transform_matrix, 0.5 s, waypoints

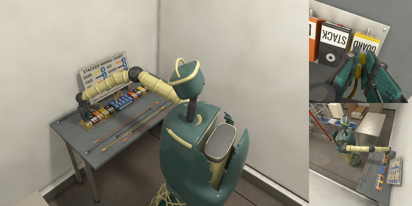R 958 -8 919, 7 -2 -100, 14 99 -1, 14. Base. Camera -263 829 2212, 42 -65 -63, -83 -55 1
matrix: -0.987 0.144 0.065 0.958 0.143 0.990 -0.016 -0.008 -0.067 -0.006 -0.998 0.919; gripper: 0.014
base: 0.000 0.000 0.000

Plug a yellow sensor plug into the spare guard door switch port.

matrix: -0.988 0.144 0.054 0.958 0.143 0.990 -0.022 -0.009 -0.056 -0.014 -0.998 0.919; gripper: 0.029
